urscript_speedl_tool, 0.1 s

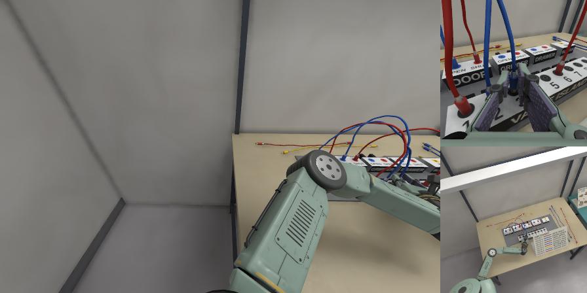R 677 428 401, 48 23 85, 87 0 -49, 14. Base. Camera 516, 0 57 82, 100 0 0

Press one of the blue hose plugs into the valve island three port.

speedl(in_tool([-0.064, 0.000, 0.015, 0.00, 0.00, 0.00]), a=5)
rq_move(255)
set_base([0.000, 0.000, 0.00])
